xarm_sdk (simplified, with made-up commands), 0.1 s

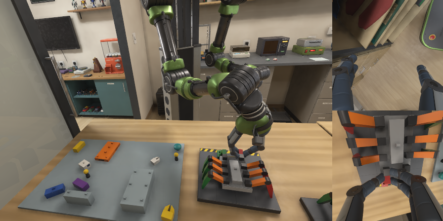R 585 -201 925, -11 -9 -99, -60 -79 14, 6, tips 0 -12 144, 12 11 146, -12 10 146. L 331 221 798, 42 0 -91, -91 0 -42, 126, tips 0 75 145, 12 -74 147, -12 -74 147. Base. Camera 841 -559 1312, -80 35 -48, 44 89 -8
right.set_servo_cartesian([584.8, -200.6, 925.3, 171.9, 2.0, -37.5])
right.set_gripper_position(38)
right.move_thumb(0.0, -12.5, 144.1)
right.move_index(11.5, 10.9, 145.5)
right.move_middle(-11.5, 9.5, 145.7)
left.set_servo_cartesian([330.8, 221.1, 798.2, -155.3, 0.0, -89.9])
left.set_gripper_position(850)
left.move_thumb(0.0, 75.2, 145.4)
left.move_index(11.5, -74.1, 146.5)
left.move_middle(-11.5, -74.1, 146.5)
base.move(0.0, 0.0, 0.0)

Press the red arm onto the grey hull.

right.set_servo_cartesian([584.6, -201.4, 926.8, 172.2, 3.5, -37.9])
right.set_gripper_position(0)
right.move_thumb(0.0, 16.3, 127.9)
right.move_index(11.5, -17.4, 129.1)
right.move_middle(-11.5, -17.8, 129.3)
left.set_servo_cartesian([330.4, 221.0, 798.2, -155.3, -0.1, -89.9])
